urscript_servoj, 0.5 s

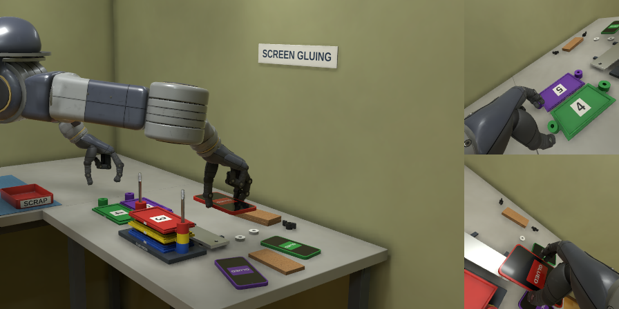R joints 53 85 -99 102 51 -61 62, 540 -205 135, 1 0 -100, 100 -1 1, 68, tips 14 4 124, 24 86 126, 6 87 125, -10 42 56, -22 41 51. L joints 72 96 -122 99 91 -19 20, 482 298 84, -3 -21 -98, -99 16 0, 64, tips 15 -7 125, 24 -86 126, 7 -86 126, -10 -40 66, -21 -39 60. Torso joints 582. Base. Camera -225 -1202 500, 60 77 -20, 79 -61 2
servoj([0.9180, 1.4889, -1.7283, 1.7795, 0.8816, -1.0613, 1.0805]) # right
rq_move(75) # right
set_thumb([0.014, 0.004, 0.124]) # right
set_index([0.024, 0.086, 0.126]) # right
set_middle([0.006, 0.087, 0.125]) # right
set_ring([-0.010, 0.042, 0.056]) # right
set_little([-0.022, 0.041, 0.051]) # right
servoj([1.2650, 1.6711, -2.1206, 1.7319, 1.5861, -0.3329, 0.3461]) # left
rq_move(85) # left
set_thumb([0.015, -0.007, 0.125]) # left
set_index([0.024, -0.086, 0.126]) # left
set_middle([0.007, -0.086, 0.126]) # left
set_ring([-0.010, -0.040, 0.066]) # left
set_little([-0.021, -0.039, 0.060]) # left
set_torso([0.582])
set_base([0.000, 0.000, 0.0000])

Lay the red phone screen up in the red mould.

servoj([0.5761, 1.4251, -1.7332, 1.7240, 0.7422, -1.2339, 1.3540]) # right
rq_move(115) # right
set_thumb([0.015, 0.016, 0.124]) # right
set_index([0.023, 0.077, 0.125]) # right
set_middle([0.006, 0.085, 0.125]) # right
set_ring([-0.011, 0.042, 0.056]) # right
set_little([-0.021, 0.040, 0.051]) # right
servoj([1.2637, 1.6662, -2.1267, 1.7300, 1.5767, -0.3266, 0.3508]) # left
rq_move(86) # left
set_little([-0.021, -0.039, 0.059]) # left
set_torso([0.585])
set_base([0.000, 0.000, -0.0002])
